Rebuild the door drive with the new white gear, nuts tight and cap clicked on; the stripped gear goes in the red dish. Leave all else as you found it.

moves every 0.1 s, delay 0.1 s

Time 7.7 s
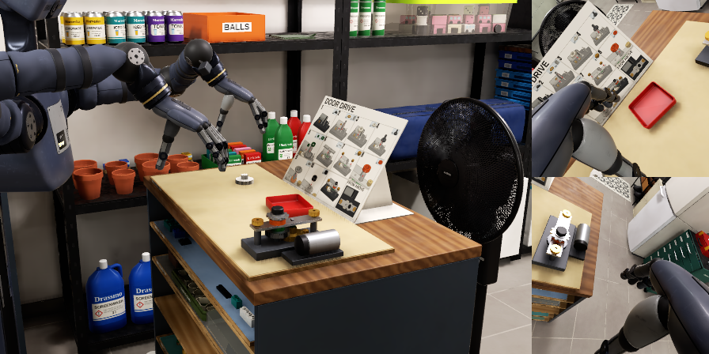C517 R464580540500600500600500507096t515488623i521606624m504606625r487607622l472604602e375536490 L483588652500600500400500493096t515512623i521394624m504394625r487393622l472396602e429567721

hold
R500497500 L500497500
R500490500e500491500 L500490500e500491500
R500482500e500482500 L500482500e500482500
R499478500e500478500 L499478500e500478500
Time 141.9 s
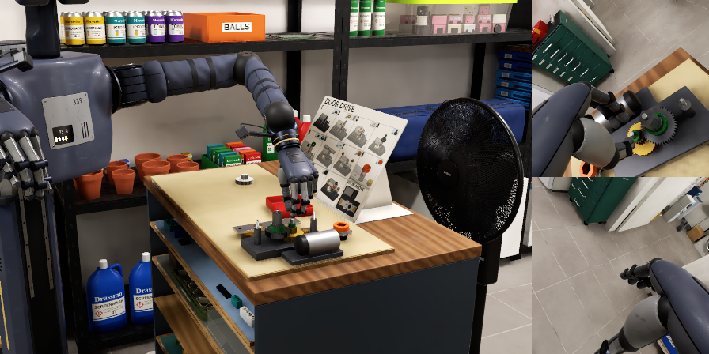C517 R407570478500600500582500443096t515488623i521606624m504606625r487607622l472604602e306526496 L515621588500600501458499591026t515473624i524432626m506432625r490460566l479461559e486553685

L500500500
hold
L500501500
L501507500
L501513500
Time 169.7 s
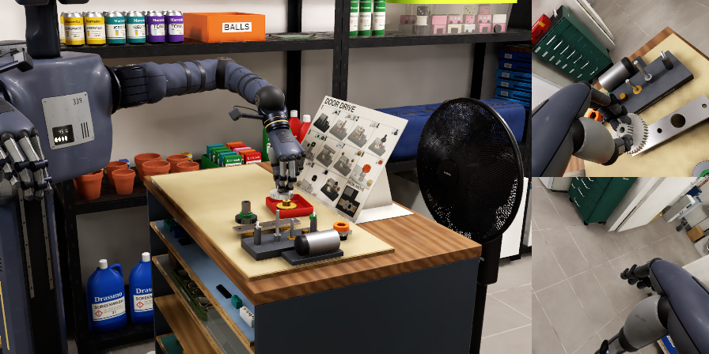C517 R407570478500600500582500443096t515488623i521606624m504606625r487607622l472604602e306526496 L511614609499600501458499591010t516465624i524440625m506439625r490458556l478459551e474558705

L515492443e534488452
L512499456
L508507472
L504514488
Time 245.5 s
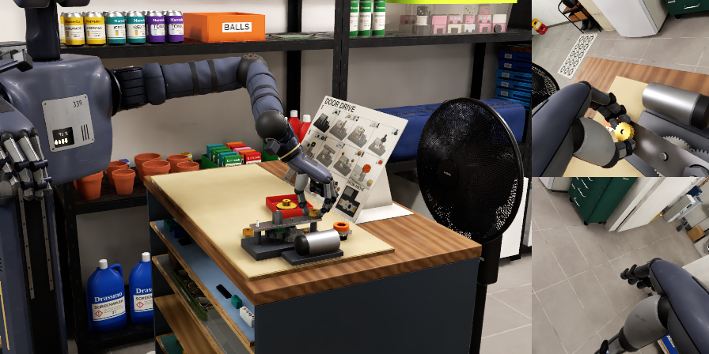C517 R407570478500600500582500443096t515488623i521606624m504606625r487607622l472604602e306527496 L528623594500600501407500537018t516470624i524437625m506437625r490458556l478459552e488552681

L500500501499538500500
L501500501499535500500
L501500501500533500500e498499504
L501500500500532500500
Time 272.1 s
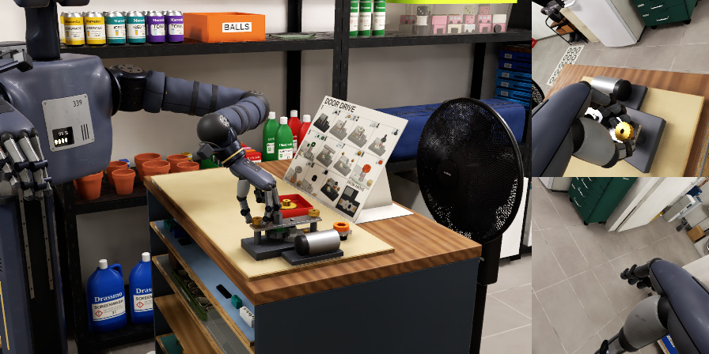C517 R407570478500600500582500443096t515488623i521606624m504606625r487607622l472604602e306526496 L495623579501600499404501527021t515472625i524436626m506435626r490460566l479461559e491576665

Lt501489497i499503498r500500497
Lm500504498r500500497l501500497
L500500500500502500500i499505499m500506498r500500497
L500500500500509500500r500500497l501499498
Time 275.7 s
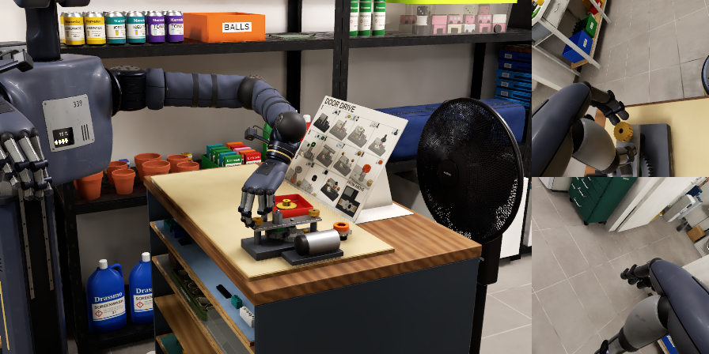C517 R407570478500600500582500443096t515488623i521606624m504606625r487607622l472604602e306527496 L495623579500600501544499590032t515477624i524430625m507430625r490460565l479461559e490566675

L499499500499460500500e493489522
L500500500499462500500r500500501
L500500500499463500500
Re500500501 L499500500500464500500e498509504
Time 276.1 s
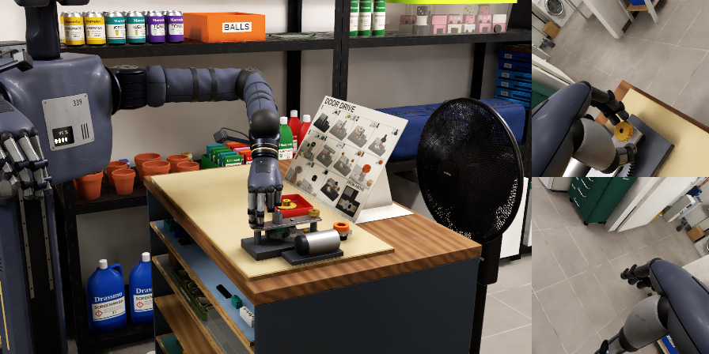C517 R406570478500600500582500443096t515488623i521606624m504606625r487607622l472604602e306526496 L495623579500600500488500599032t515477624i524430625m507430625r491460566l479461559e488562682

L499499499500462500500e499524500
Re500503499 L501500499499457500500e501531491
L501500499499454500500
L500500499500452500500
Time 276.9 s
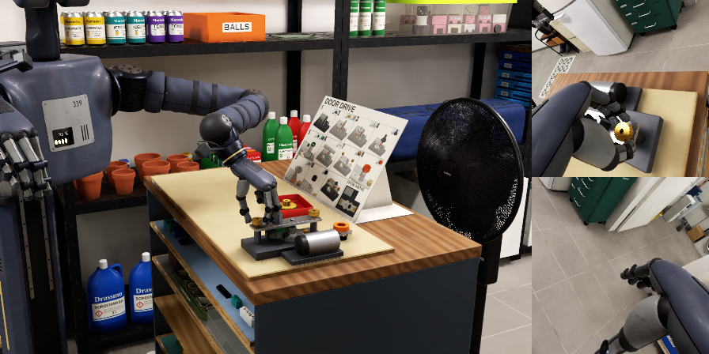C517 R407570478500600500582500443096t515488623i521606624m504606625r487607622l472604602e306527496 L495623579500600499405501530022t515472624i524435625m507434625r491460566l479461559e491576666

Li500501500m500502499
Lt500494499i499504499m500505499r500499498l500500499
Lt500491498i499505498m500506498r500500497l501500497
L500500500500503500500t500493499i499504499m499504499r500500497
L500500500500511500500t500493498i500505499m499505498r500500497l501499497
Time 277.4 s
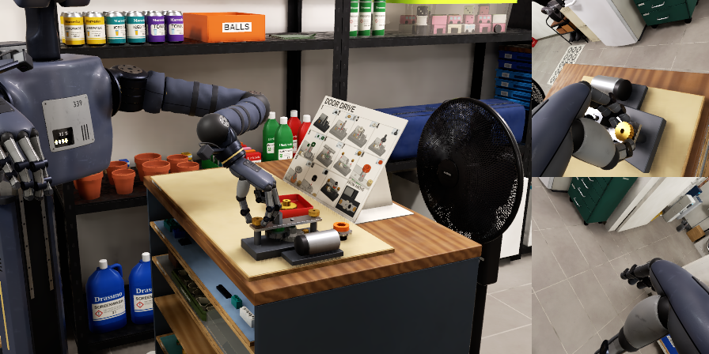C517 R407570478500600500582500443096t515488623i521606624m504606625r487607622l472604602e306527496 L495623579500600500404501527020t515471624i523436625m507436625r490460564l479461557e491577665

L500500501500521500500t501492498r500500497
L500501501500534501500r500500497l500500498
L500501500500544500500t500491498i499505499m500505499r500500497l500500498
L499500500500548500500t499490498l500500498e492486532
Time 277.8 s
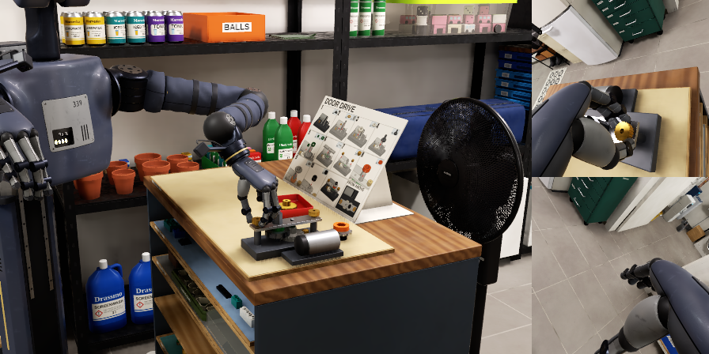C517 R407570478500600500582500443096t515488623i521606624m504606625r487607622l472604602e306527496 L495623579500600500421500562019t516471624i524437625m506437625r490460560l479460555e489574676

L499500501500548500500t499489497i499506498m500506498r500499497l500499498e495475522
L500501500500544500500l500499498e499471511
L500501500499540500500
L500500500499538501500i499505499r500499499l500499499
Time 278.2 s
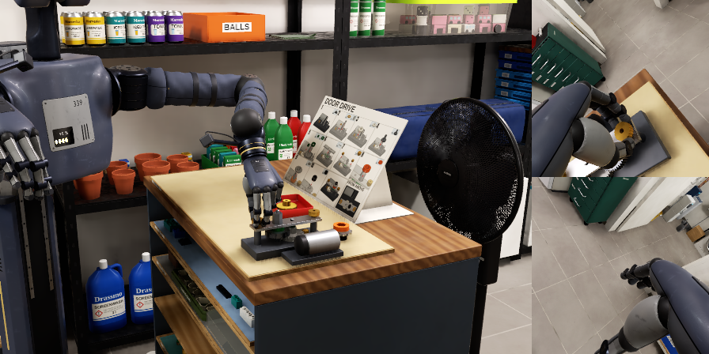C517 R407570478500600500582500443096t515488623i521606624m504606625r487607622l472604602e306527496 L495623579501600501478500597018t516470624i524438625m505437625r490459557l478459552e488565682

L500500500500537501500
L500500500500538500500e505502486
L500501500500541500500r499498499
L500501500500547500500e509504469
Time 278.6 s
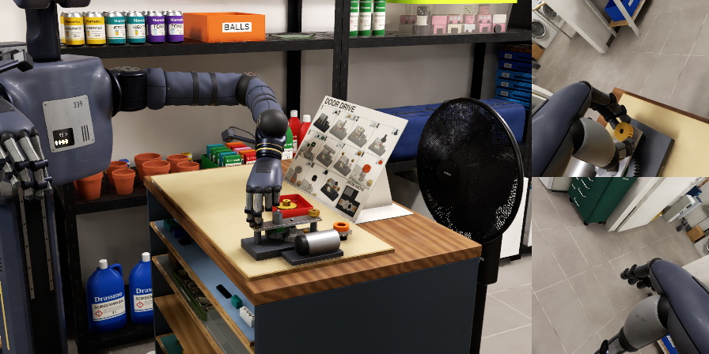C517 R407570478500600500582500443096t515488623i521606624m504606625r487607622l472604602e306527496 L495623579500600500533500594018t516470624i524437625m505437625r490458556l478458551e490567676

L500500500500552500500
L499500500500554500500
L499501500500553500500
L499501500501551499500e504498450
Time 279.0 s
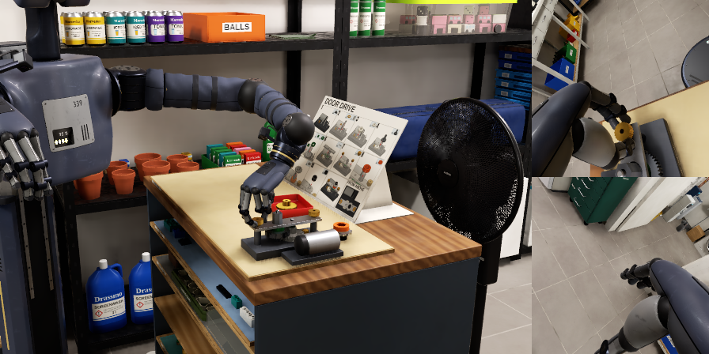C517 R407570478500600500582500443096t515488623i521606624m504606625r487607622l472604602e306527496 L495623579500600499589501546018t516471624i524438625m505437625r490457556l478458551e493569658

L499500500501545499500
L499500500501534499500
L499500500501523500500t499493498i499503499m500502499
L500500500501512499500t500498500i500501500m501500500
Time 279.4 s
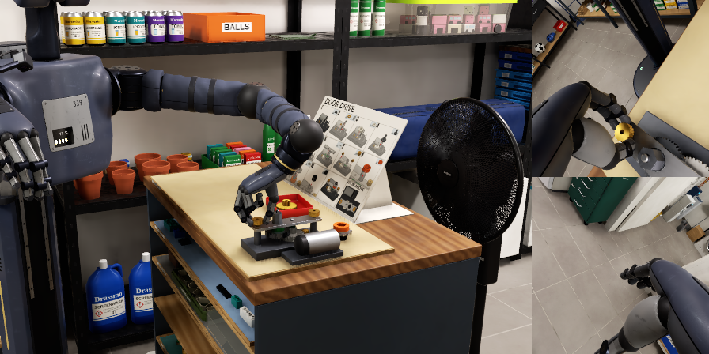C517 R407570478500600500582500443096t515488623i521606624m504606625r487607622l472604602e306527496 L495623579500600499599500489018t516471624i524438625m505438625r490457556l478458551e493568644

L500500500500504499500t500501500i500498500m500498500
L500500500500500499500t500502500i500497500m500497500
L500500500500496499500t499503500i500496500m499496500
L500500500500488500500t500503500i500496500m500496500
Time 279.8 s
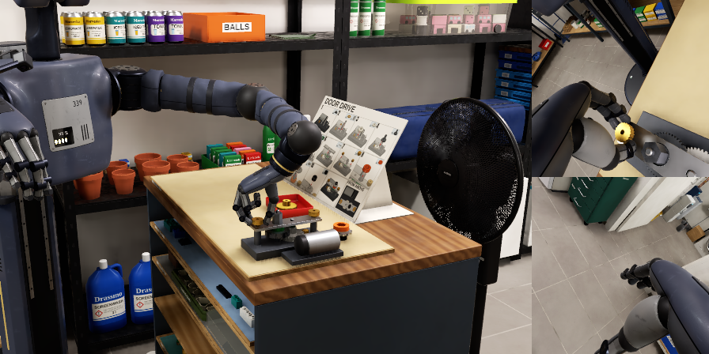C517 R406570478500600500582500443096t515488623i521606624m504606625r487607622l472604602e306527496 L495623579500600500599500483023t516474624i524436625m506435625r490457556l478458551e493568644

L500500501500477500500t500502500i500495500m500496500r500501501l500501501
L501500501500464500500t500501500r500501502l500500503e501499532
L500500501500455500500m501498500r500502506l500501504
L500500501500449500500r500501504l501503504
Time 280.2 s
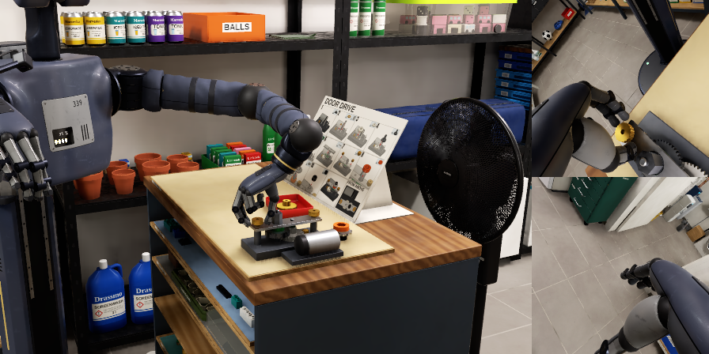C517 R407570478500600500582500443096t515488623i521606624m504606625r487607622l472604602e306527496 L495623579500600500597500524031t516476624i524430625m506431625r490458558l478459553e493569656

L500500501499447500500t499500500l501502504e493497551
L500499501499446500500r500502503l501501504
L500499500499448500500r500502503
L499499500498454500500r500501503e492488529
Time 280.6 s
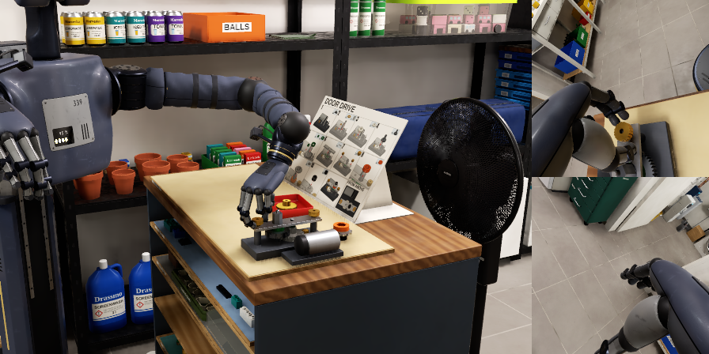C517 R407570478500600500582500443096t515488623i521606624m504606625r487607622l472604602e306527496 L495623579500600501552499585031t515476624i524430625m506430625r490460563l478461558e490567675

L499499500498460500500
L500499500499462500500r500499501
L499500500500464500500r500499501e496500508
L499500499500465500500r500499501e498512504
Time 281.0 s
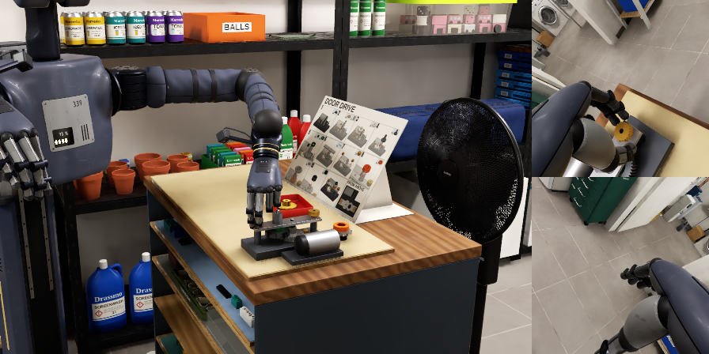C517 R406570478500600500582500443096t515488623i521606624m504606625r487607622l472604602e306527496 L495623579500600500494500600031t515476624i524430625m506430625r490460565l479461559e488563682

L500501500500461500500e499523499
L501500500500455500500e501530490
L501499499499452500500
L500500499500451500500
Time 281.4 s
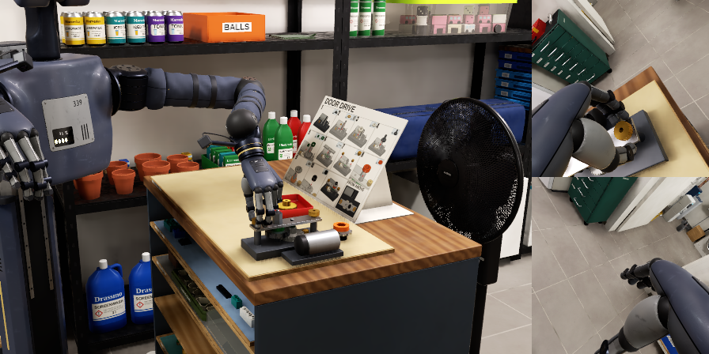C517 R407570478500600500582500443096t515488623i521606624m504606625r487607622l472604602e306527496 L495623579500600500438500579031t515476624i524430625m506430625r490460566l479461559e488573678

L500500499500455500500t500494500i500506500m500506500
L500500499500466499500t500499500i500501500m500500501
L500500500501478499500t501494499i499502500m500502500r500500499l500500499
L500500501501489500500t500496500i500505500m500505500r500500501l501500500
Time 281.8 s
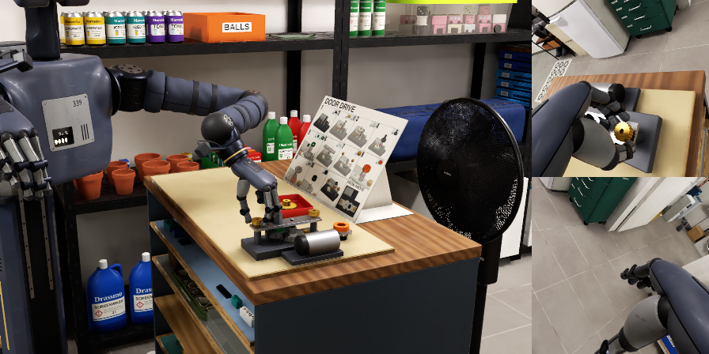C517 R407570478500600500582500443096t515488623i521606624m504606625r487607622l472604602e306527496 L495623579500600499405501532026t515474624i524433625m507432625r490460566l479461559e491578666

Li500505500m500505500r500500501
Lt500503500i500505500m500505500l500500501
Lt500498499i500501499m500501499
L500500500501504500500t500492498i499503499m500503498r500500498l500499498
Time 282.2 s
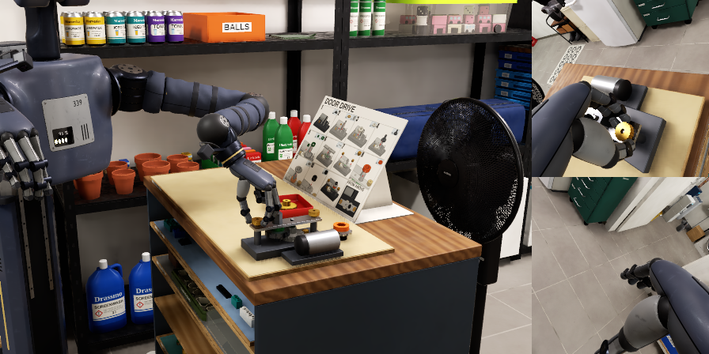C517 R407570478500600500582500443096t515488623i521606624m504606625r487607622l472604602e306527496 L495623579500600499404501526021t515473624i524436626m507436626r490460566l479461560e491578665

L499500500501512500500t501487497i499505498m499505497r500500497
L499500500500523500500r500500497l501499497
L500500501500535500500i499506498m500506498r500500497l501499498e494490532
L500500501500544500500r500500497l501500498
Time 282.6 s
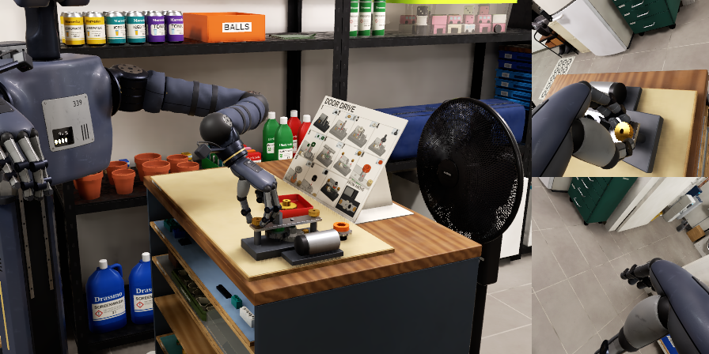C517 R407570478500600500582500443096t515488623i521606624m504606625r487607622l472604602e306527496 L495623579500600500413500550018t516470624i523437625m506436625r490460563l479460557e489575673

L499500501500548500500t500489497r500500497l500500498e492485532
L499500500500548501500r500500497l500500498e496475520
L500500500500544501500e499473511
L500500501499540500500r500499497l500499498
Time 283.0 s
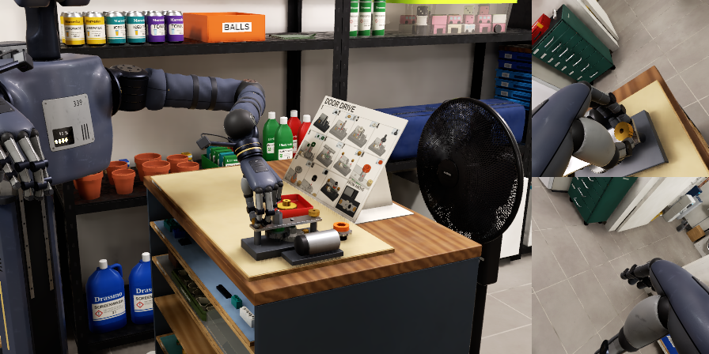C517 R407570478500600500582500443096t515488623i521606624m504606625r487607622l472604602e306527496 L495623579500600501465499594018t515470624i523437625m506436625r490460560l479460554e488566682

L500500500499539500500
L500500500500539500500
L500500500500539500500r500499499l500499498e506502483
L500500500500542500500
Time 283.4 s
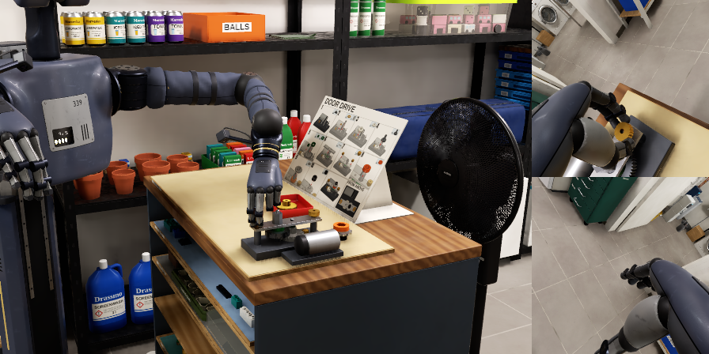C517 R407570478500600500582500443096t515488623i521606624m504606625r487607622l472604602e306527496 L495623579500600500522500598018t515470624i523437625m506436625r490459557l478459552e489566678

L500500500500548500500
L499501500500552500500t500489497r499499499e509507460
L499500500500554500500
L499500500501553500500e506500450
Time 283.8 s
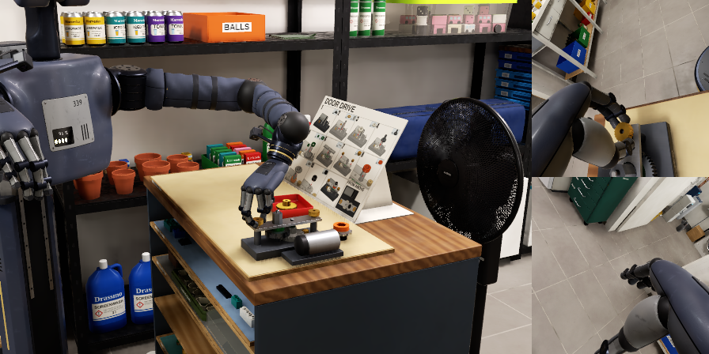C517 R407570478500600500582500443096t515488623i521606624m504606625r487607622l472604602e306527496 L495623579500600499581500559018t515470624i523437625m506437625r490458556l478458551e492569662

L499500500501551500500
L499500500501543499500
L499500500501532499500
L499500500501520499500t500494499i500502500m500502500
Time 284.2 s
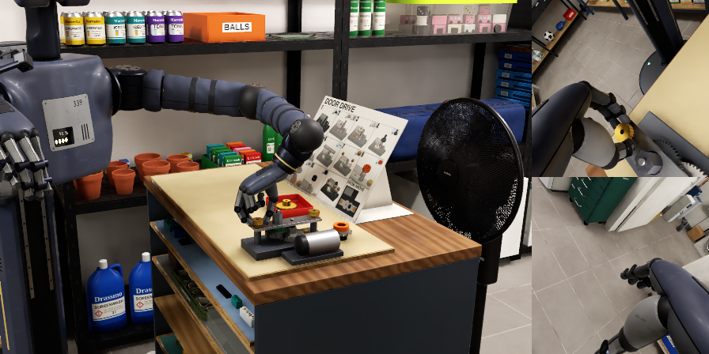C517 R407570478500600500582500443096t515488623i521606624m504606625r487607622l472604602e306527496 L495623579500600499600500495019t516471624i523438625m506437625r489458556l478458551e493569646

L499500500500510499500t499500500i500499500m500499500e500496491
Lt499501500i500498500m500498500
Lt499502500i500497500m500497500
L500500500501494500500t500503500i500496500m500496500
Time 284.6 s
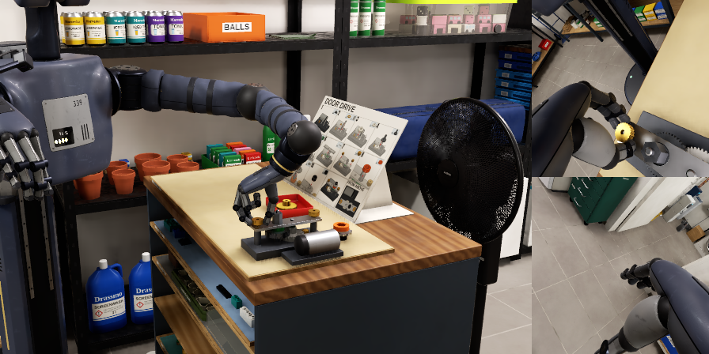C517 R407570478500600500582500443096t515488623i521606624m504606625r487607622l472604602e306527496 L495623579500600499598500482023t516473624i523436625m506436625r489458556l478458551e493568643

L500500500501485500500m500496500
L501500501500474500500
L501500501499462500500t500501500i500498500m500498500r500502503l500501501e501502534
L500500501499453500500m500498500r500502506l501502505
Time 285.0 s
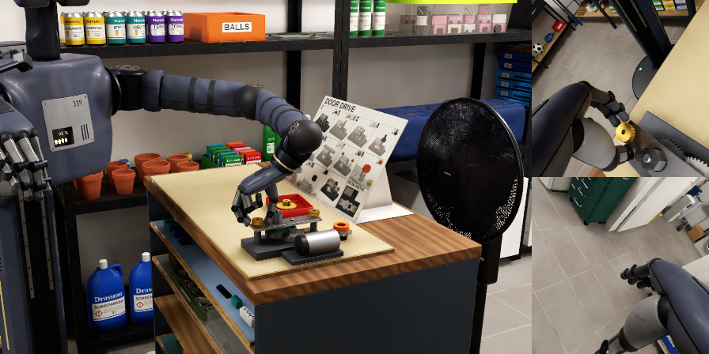C517 R406570478500600500582500443096t515488623i521606624m504606625r487607622l472604602e306527496 L495623579500600500599500510029t516476624i523432625m506432625r490458556l478458551e493569652

L500500501500449500500i500498500r500502506l500501503e496498548
L500500501500447500500r500500503l501501505
L500499500499446500500r500500502l501501504
L500499500499449500500r500500502e491489538
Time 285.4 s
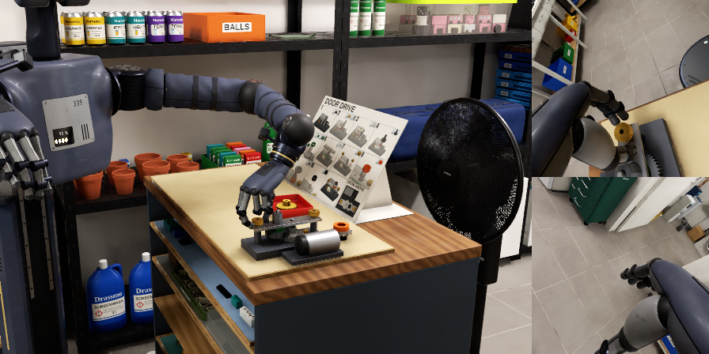C517 R407570478500600500582500443096t515488623i521606624m504606625r487607622l472604602e306527496 L495623579500600501565499576031t515476624i523430625m506430625r490460562l478460556e491568672

L500499500499456500500r500500502l500500502
L500499500499460500500r500500502
L499500500499462500500r500500502l500500501
L499500500499464500500e496501509
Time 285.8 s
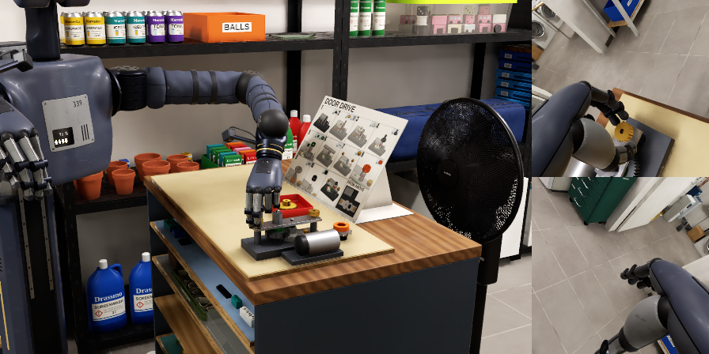C517 R407570478500600500582500443096t515488623i521606624m504606625r487607622l472604602e306527496 L495623579500600500505500600031t515476624i523430625m506430625r490460565l478460559e488564681

L499500500500464500500e498512504
L500500500500460500500e499525497
L501500500500455500500e501531488
L501499499500452500500
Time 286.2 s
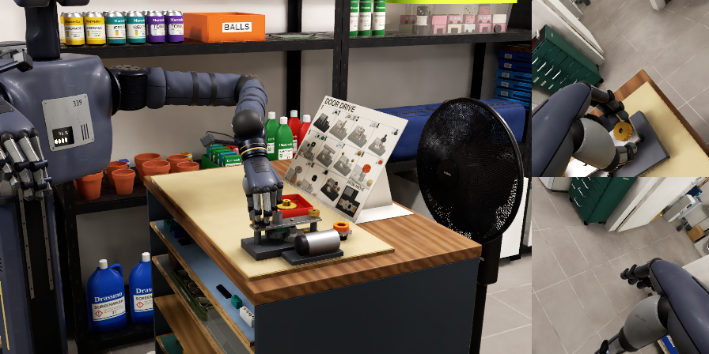C517 R406570478500600500582500443096t515488623i521606624m504606625r487607622l472604602e306527496 L495623579499600500450500587031t515476624i523430625m506430625r490460566l478461559e488572680

L501500499500451499500
L500499499500457499500t500495500i500506501m500508501
L500500500500468500500i500510501m500510501
L500500500501480500500t499495500i500505500m500505500
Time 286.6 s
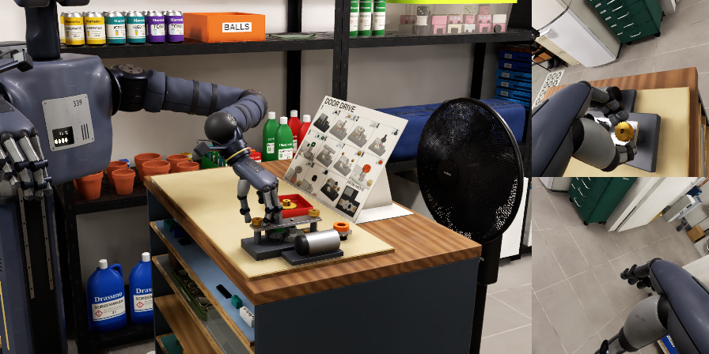C517 R406570478500600500582500443096t515488623i521606624m504606625r487607622l472604602e306527496 L495623579500600499408501538025t516474624i523433626m506434626r490460566l478461559e490578668

Lt499495500i500502499m500501499
L499501501501498500500t500496499i500503499m500505498
Lt501492497i499506498m499508497r500500498l501500498
Lr500500497
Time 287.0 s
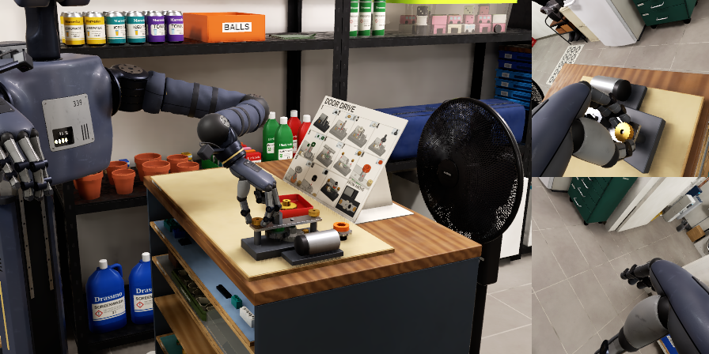C517 R407570478500600500582500443096t515488623i521606624m504606625r487607622l472604602e306527496 L495623579500600499404500527020t515471625i524436626m507436626r490460566l478461559e490579665

L500500501501505500500t501491497i499507498l501500497
L499500501500514500500t502489498r500500497
L499500501500526500500t501488497m500508497r500500497l501500498e497490525
L500500502500538500500r500500497l500500498
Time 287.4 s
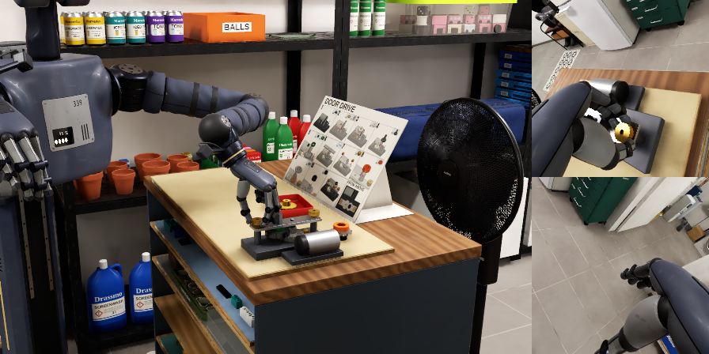C517 R407570478500600500582500443096t515488623i521606624m504606625r487607622l472604602e306527496 L495623579500600500408500540018t516471624i524438625m506437625r490460562l479461556e490577670

L500500501500545500500r500500497l500500498
L499500501500548500500t499489497i499507498r500499497l500500498e492486529
L499500501500547500500e496475519
L500500501500543500500r500499498l500499498e499474511
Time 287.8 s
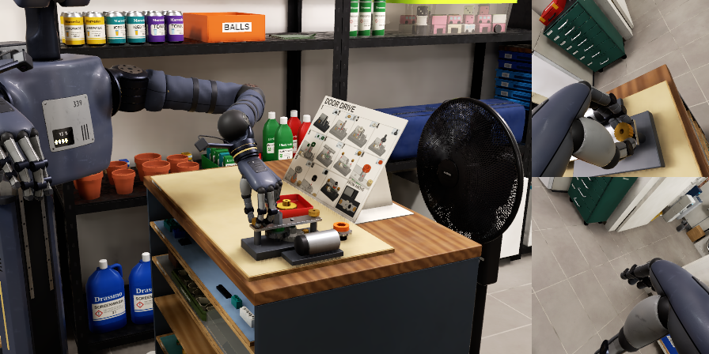C517 R407570478500600500582500443096t515488623i521606624m504606625r487607622l472604602e306527496 L495623579500600501452500588018t517470624i524438625m506437625r490460559l479460553e487570681

L500500501499540500500
L500500501499539501500
L501500501499539501500t498489497r500499499l500499499e504500489
L501500500500540500500
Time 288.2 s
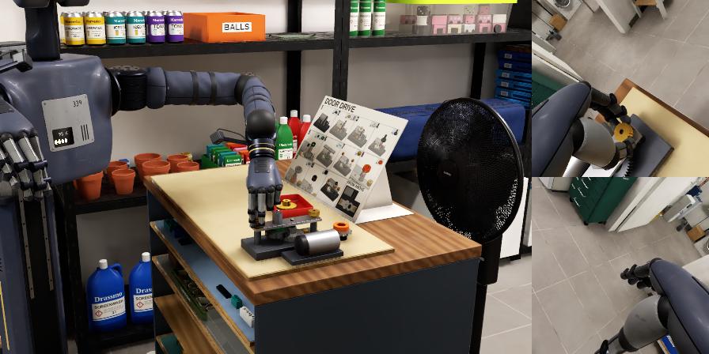C517 R406570478500600500582500443096t515488623i521606624m504606625r487607622l472604602e306527496 L495623579500600500509500600018t517471624i524439625m506437625r490459557l478459552e488566680

L501500500500544500500
L500500500500550500500r500498499e509508466
L500500500500553500500
L501500500500554500500e508503452
